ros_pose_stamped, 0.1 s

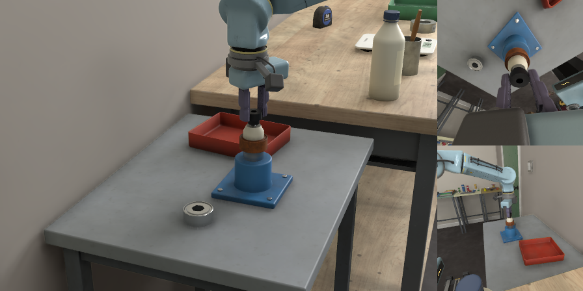R 616 212 155, 1 -1 -100, -51 -86 0, 28. Camera 262 1191 555, 35 -84 -41, -92 -38 -1
pose: {position: {x: 0.6165, y: 0.2118, z: 0.1550}, orientation: {x: 0.965, y: -0.262, z: 0.007, w: 0.001}}
gripper: {position: 0.0285}

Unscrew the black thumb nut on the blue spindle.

pose: {position: {x: 0.6094, y: 0.2138, z: 0.1530}, orientation: {x: 1.000, y: -0.022, z: 0.000, w: 0.006}}
gripper: {position: 0.0227}
